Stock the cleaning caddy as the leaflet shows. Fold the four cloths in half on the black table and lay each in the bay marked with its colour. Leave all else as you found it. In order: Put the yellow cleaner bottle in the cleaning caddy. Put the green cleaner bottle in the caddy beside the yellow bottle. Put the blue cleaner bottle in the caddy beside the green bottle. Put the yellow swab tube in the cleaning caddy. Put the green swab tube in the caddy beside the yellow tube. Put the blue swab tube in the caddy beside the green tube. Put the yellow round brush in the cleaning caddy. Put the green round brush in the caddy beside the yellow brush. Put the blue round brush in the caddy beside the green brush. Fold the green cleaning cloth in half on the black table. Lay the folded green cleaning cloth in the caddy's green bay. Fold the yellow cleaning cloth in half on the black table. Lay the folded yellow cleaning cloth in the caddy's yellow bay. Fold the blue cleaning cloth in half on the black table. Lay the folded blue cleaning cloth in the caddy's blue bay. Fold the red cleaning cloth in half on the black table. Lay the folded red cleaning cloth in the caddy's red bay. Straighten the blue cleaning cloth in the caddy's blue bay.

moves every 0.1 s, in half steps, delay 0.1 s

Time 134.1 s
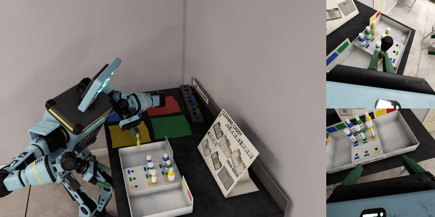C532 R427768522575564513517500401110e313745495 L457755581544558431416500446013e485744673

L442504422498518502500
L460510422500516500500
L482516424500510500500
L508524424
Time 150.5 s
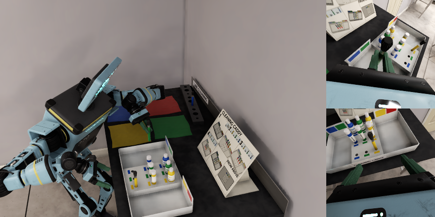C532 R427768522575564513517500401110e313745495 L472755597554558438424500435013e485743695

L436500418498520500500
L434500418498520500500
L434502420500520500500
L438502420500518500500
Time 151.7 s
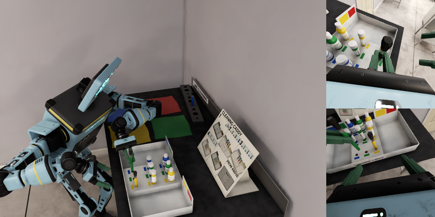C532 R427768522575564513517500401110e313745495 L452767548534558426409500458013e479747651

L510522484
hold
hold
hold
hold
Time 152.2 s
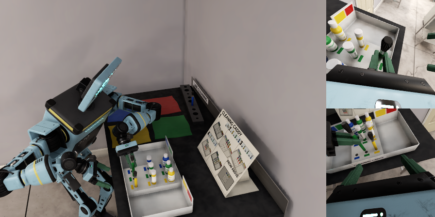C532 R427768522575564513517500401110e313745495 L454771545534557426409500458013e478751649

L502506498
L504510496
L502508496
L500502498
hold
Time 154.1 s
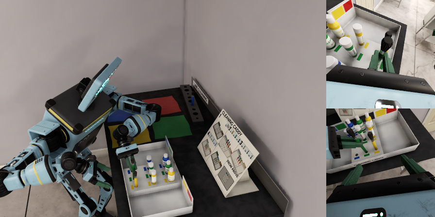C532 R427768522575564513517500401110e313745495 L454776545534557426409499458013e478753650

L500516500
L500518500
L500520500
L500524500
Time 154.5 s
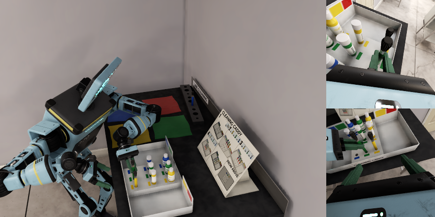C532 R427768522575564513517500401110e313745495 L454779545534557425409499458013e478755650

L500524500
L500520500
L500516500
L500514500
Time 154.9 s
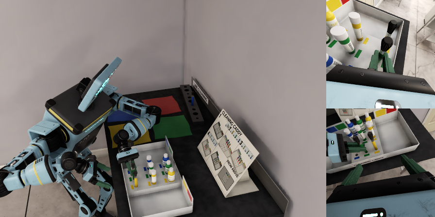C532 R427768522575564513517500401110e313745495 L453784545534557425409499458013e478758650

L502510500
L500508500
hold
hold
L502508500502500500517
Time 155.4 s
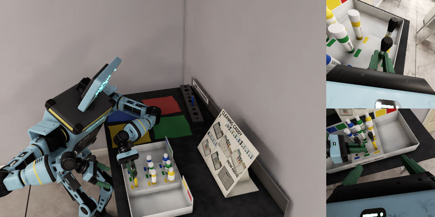C532 R427767522576564513517500401110e313745495 L453785545534557425409499458014e478759650

hold
L502504500
hold
hold
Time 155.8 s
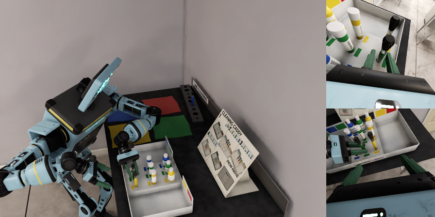C532 R427768522575564513517500401110e313745495 L454786545534557425409499458031e478759650

hold
L498496504
L496492510
L492484518
L490478522
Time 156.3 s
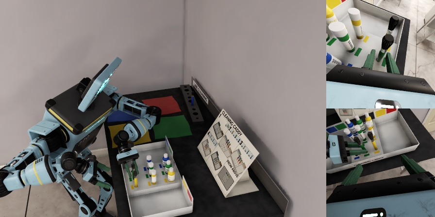C532 R427768522575564513517500401110e313745495 L453785546534557425409500458031e478759651

L486472528
L484464532
L482450538
L482442542
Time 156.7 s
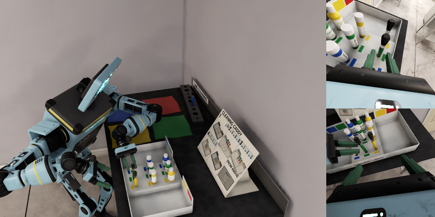C532 R427768522576564513517500401110e313745495 L450779552534557425409500458031e480755653

L492440546500496500500
L506446550500494500500
L532462552500490500500
L560476556502484500500
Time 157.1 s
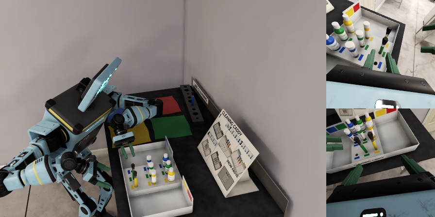C532 R427768522576564513517500401110e313745495 L449766562536557426410500456031e482748658

L576486560502482500500
L582490560500482500500
L584492560500480500500
L582492562500480498500
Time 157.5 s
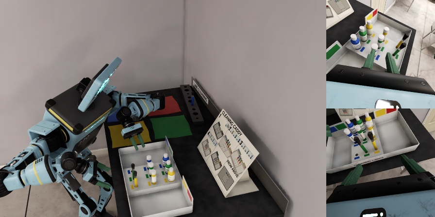C532 R427768522576564513517500401110e313745495 L464762575545557432416500445031e485746673

L580492564500480498500
L578494568500480500500
L570496574500478500500
L562498582500478500500
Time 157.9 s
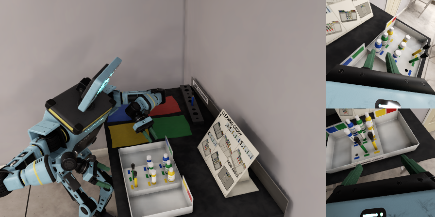C532 R427768522576564513517500401110e312745495 L482761589555557439426500433031e486746691

L557500588502480500500
L553502590502480500500
L553502590500478500500
L553502590500478500497
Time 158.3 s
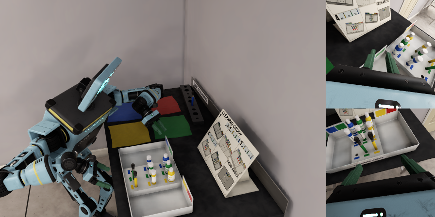C532 R427768522576564513517500401110e312745495 L495761608564557449437500422031e482747709

L553502590500480500500
L553502590500480500500
L553500592500478500500
L551500592500478500500
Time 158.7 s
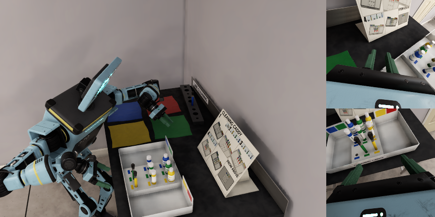C532 R427768522576564513517500401110e313745495 L506761628571557459450500413028e474748726

L551502590500480500500
L551502590500480500500
L543504594500480500500
L535508596500480500500
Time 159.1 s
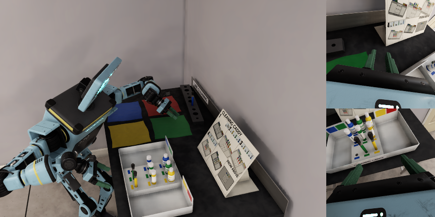C532 R427768522576564513517500401110e313745495 L517761649577557471465500406028e465747739

L525510600500480498500
L515514602502482500500
L511514602502484500500
L511516600500484500500
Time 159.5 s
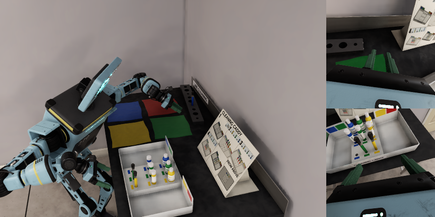C532 R427768522576564513517500401110e313745495 L523764670580557483479500402028e451746751

L509516602500482500500e430492542
L509516602500482500500e432494534
L509516602500484500500e434492528
L509516602500484500500e438494524
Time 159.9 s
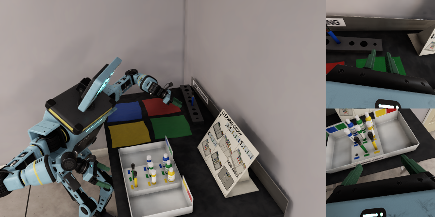C532 R427768522575564513517500401110e313745495 L525767693582557493491500400028e435744760

L509516602500482500500
L509516602500482500500
L509518602500482500500
L511516598500484500500
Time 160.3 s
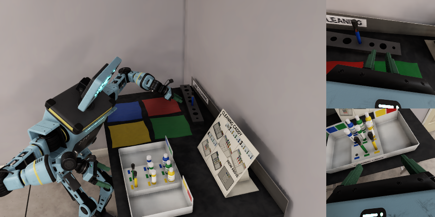C532 R427768522575564513517500401110e312745495 L526771716582557503504500400028e423742764

L516524584500486500500e480502504
L526530564500490500500
L536538540500494500500
L540542520
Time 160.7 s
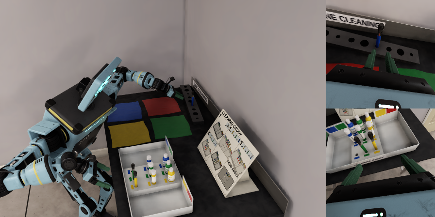C532 R427768522575564513517500401110e312745495 L529775733581557511514500401028e418741766

L526526508
hold
hold
hold
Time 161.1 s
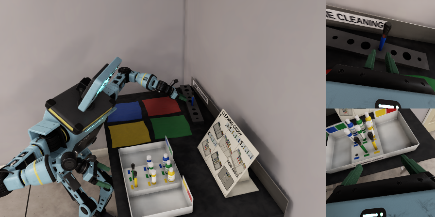C532 R427768522575564513517500401110e313745495 L536782737581557513515500401028e422742765

L510508500
L516516502
L512512502
hold
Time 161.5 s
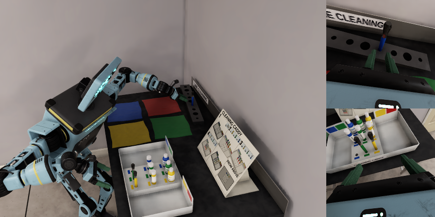C532 R427768522575564513517500401110e312745495 L537783737581557513515500401028e424742764

hold
hold
L506502500
L516502502
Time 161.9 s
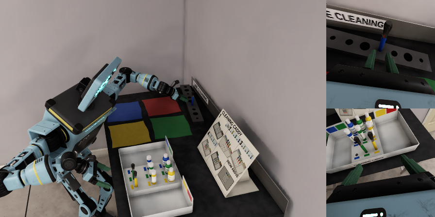C532 R427768522575564513517500401110e313745495 L538784737581557513515500401028e424742764

L528504504
L536504504
L540506504
L540506504
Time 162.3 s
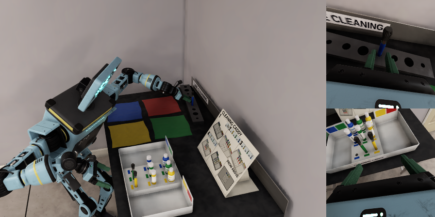C532 R427768522575564513517500401110e312745495 L543785738581557513515500401028e429743763

L530504502
L518502502
L508500500
hold
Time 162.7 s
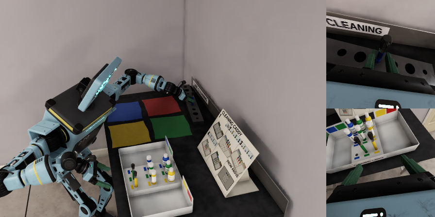C532 R427768522575564513517500401110e313745495 L550786739581557513515500401028e434744761

hold
L500500502500500500492
hold
L500500500
L500500500500500500492
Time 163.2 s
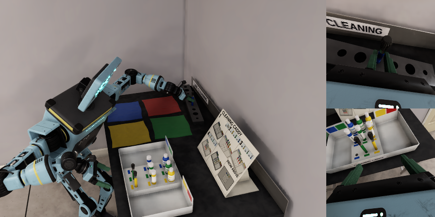C532 R427768522575564513517500401110e313745495 L550786739581557513515500401020e434744761

hold
L500500500500500500494
hold
hold
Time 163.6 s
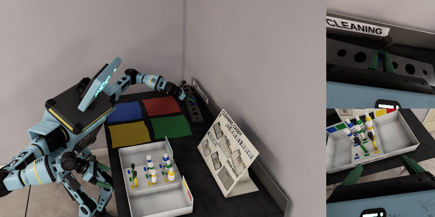C532 R427768522575564513517500401110e312745495 L550786739581557513515500401013e434744761

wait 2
L500496500
L500492500
L500486500
L500482500
L500478500
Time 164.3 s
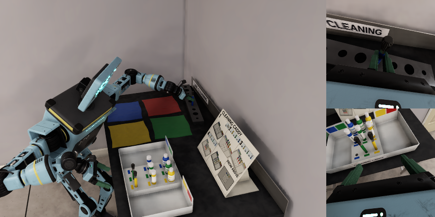C532 R427768522575564513517500401110e313745495 L550784739581557513515500401013e434744761

L500476500
L500472500e500504500
L500468500e500506500
L496462500
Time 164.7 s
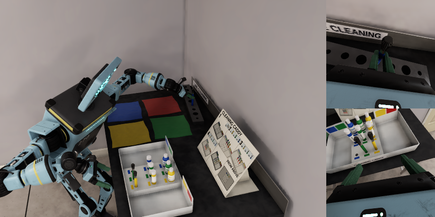C532 R427768522575564513517500401110e313745495 L550779739581557513515500401013e434744761

L488458498
L474454496
L458454492
L446456482500502502500
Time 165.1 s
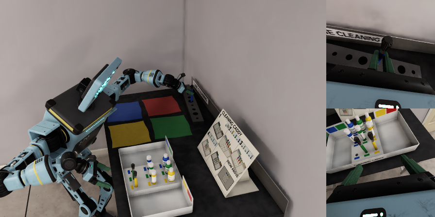C532 R427768522575564513517500401110e313745495 L548769738581557513515500401013e431743762

L442460470500504502500e466502512
L452470450500508500500
L468480428500514500500
L477490410500518500500
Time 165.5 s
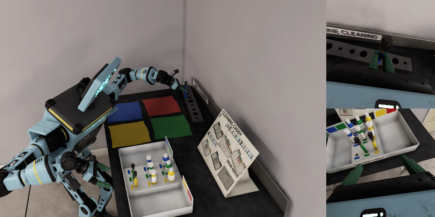C532 R427767522576564513517500401110e313745495 L536760731582557510512500401013e425743764

L481492400500520500500
L483490398500520500500
L483490400500520502500e544510484
L483492400500520500500
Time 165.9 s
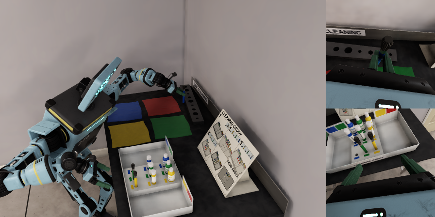C532 R427768522575564513517500401110e313745495 L531758710582557499498500400013e430743762

L483492398500520500500
L483492398500520500500
L483490400500520500500
L481490400498520500500
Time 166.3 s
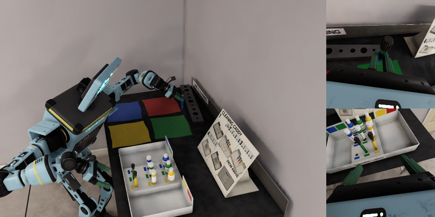C532 R427768522575564513517500401110e313745495 L528756688581557486483501401013e441744758

L481492400498520502500
L477494400500520500500
L471494404500520500500
L461496408500518500500
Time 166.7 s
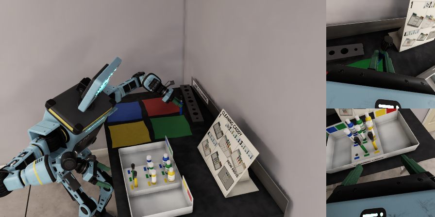C532 R427768522575564513517500401110e313745495 L524754666578557474468500405013e454745749

L453498410500518500500e548496454
L449498410500518500500e544492456
L447498412500518500500
L447500412500518500500
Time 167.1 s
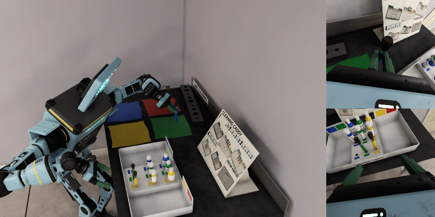C532 R427768522575564513517500401110e313745495 L514754646573558464456500410013e464745739

L447502412500520500500
L447500414500520500500
L447500414498518500500
L447500412500518500500
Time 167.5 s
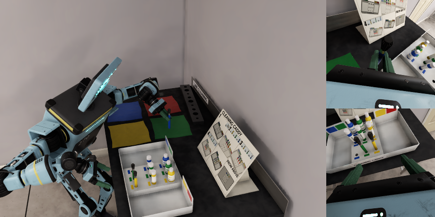C532 R427768522575564513517500401110e313745495 L502754626567558454443500418013e475745726

L445500412500518500500e534494418
L443500414500518500500e528490420
L440502418500518500500e522490418
L434506426500520500500
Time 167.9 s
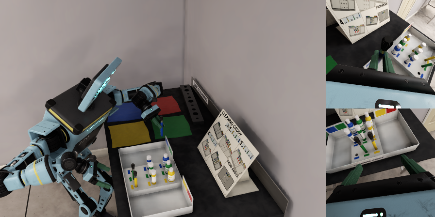C532 R427768522575564513517500401110e313745495 L490754607560558445433500426013e482744708

L428508432498520500500
L424510436498518500500
L422512438500518500500
L420512438500520500500
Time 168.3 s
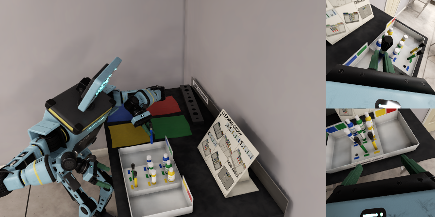C532 R427768522575564513517500401110e313745495 L475755592552557437423500436013e485743691

L418512438500520502500
L420512438500518502500
L426512444500516500500
L454506466500512500500
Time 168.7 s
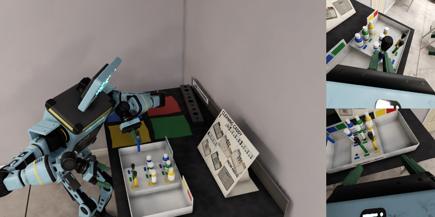C532 R427768522575564513517500401110e313745495 L457758578542558430415500448013e485743672

L484502488
L500500500
hold
hold
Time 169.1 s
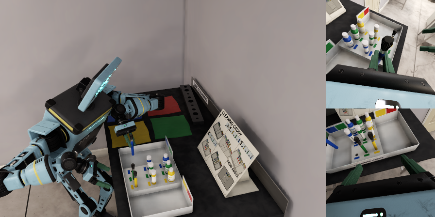C532 R427768522575564513517500401110e313745495 L451759573538558428412500453013e484743666

hold
L484512476500504500500
L472526452500508500500
L482538446500506498500
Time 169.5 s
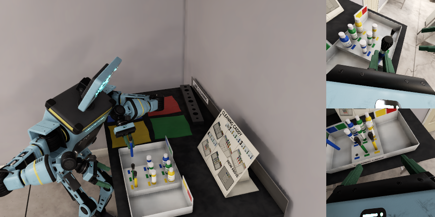C532 R427767523575564513517500401110e313745495 L449761570537558427411499455013e484744664

L502542454
L512542466
L512538476
L508528484
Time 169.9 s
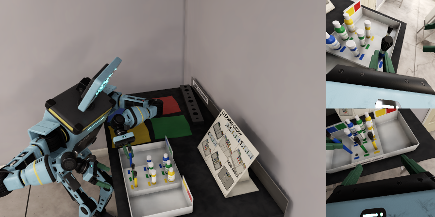C532 R427768522575564513517500401110e313745495 L449770561536558427410500456013e482749657

L504516492
L502506496
hold
hold
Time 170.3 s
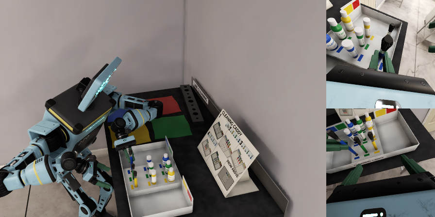C532 R427768522575564513517500401110e313745495 L450773559536557426410500456013e481752657

L500502502
L500506502
L500510502
L500512502
L500510502
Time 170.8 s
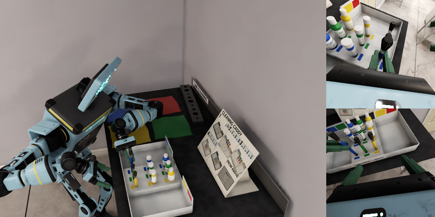C532 R427768522575564513517500401110e313745495 L450775559536558426410500456013e481752657

L500506500
hold
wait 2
L500502500
L500504500
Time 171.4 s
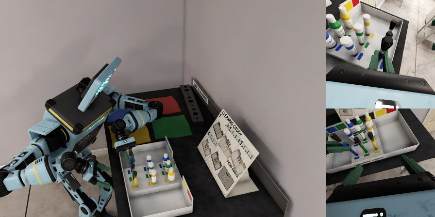C532 R427768522575564513517500401110e313745495 L450776559536558426410500456013e481753657

L500508500
L500510500
L500514500
L500516500
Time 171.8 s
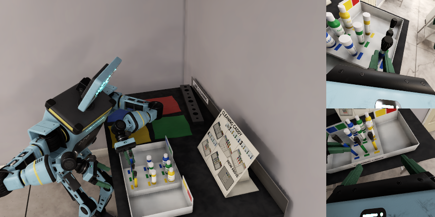C532 R427768522575564513517500401110e313745495 L450777559536558427410500456013e481754657

L500520500
L500524500
L500524500
L500522500
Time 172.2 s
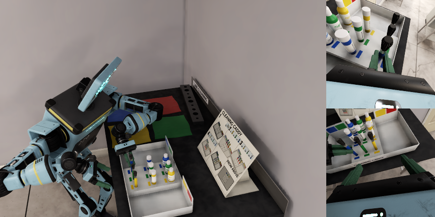C532 R427768522575564513517500401110e313745495 L450782559536558427410500456013e481757658

L500518500
L500512500
L500508500
L500508500
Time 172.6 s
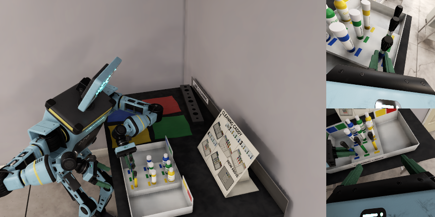C532 R427768522575564513517500401110e313745495 L450785559536557426410500456013e481759658

hold
hold
L500508500502500502518
hold
hold
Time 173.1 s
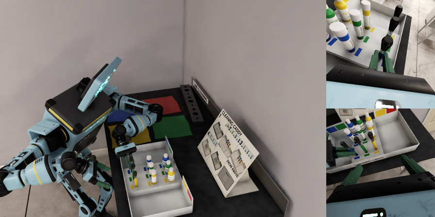C532 R427768522576564513517500401110e313745495 L450785559536557426410500456013e481759658

hold
L500500500
hold
hold
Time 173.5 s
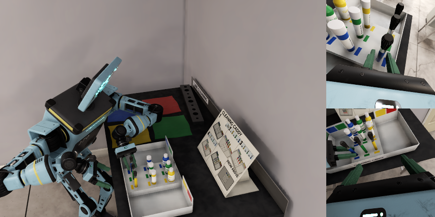C532 R427768522575564513517500401110e313745495 L450786559536558426410500456031e481760658

hold
hold
R500498500 L498496504
R500496500 L496492508
R500490500 L494486514
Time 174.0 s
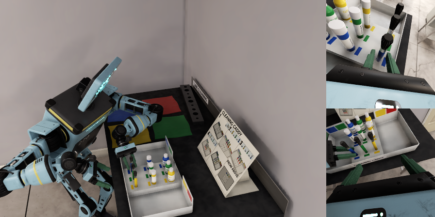C532 R427767522575564513517500401110e313745495 L450786560536558426410500456031e481760658

R500486500 L490482520
R500486502 L488478524
R500486502 L488472526
R500484502 L486462530
